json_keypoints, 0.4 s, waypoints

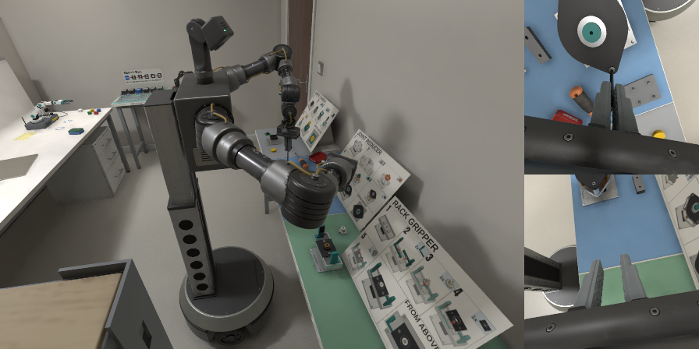R 432 -217 202, 0 71 -71, 100 0 0, 22. L 409 195 162, -1 0 -100, -77 63 0, 5. Base. Camera 120 -1013 818, 10 83 -55, 99 -15 -4
{"right": {"points": [431.9, -301.7, 286.6, 410.8, -216.7, 201.8, 453.2, -216.8, 201.8]}, "left": {"points": [409.7, 195.4, 281.8, 399.4, 202.6, 161.8, 418.4, 187.1, 161.8]}, "base": [0.0, 0.0, 0.000]}

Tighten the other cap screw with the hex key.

{"right": {"points": [430.7, -302.2, 287.0, 409.7, -217.3, 202.2, 452.2, -217.3, 202.2]}, "left": {"points": [408.2, 180.3, 314.9, 398.3, 180.0, 194.9, 418.3, 180.4, 194.9]}}
